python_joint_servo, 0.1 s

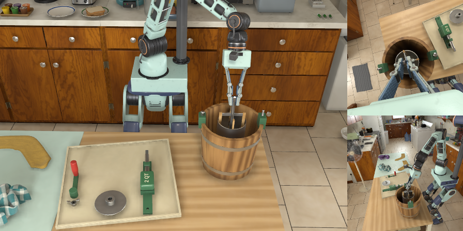R joints -35 17 11 92 -24 57 56, 485 331 316, 40 -1 -92, -1 -100 1, 11. Torso joints 338. Base. Camera 1650 133 1117, -80 -2 -60, -2 100 0
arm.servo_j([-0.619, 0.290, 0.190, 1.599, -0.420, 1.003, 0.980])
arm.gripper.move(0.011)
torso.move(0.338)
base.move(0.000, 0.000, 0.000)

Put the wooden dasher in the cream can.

arm.servo_j([-0.627, 0.317, 0.179, 1.672, -0.448, 0.914, 1.025])
arm.gripper.move(0.000)
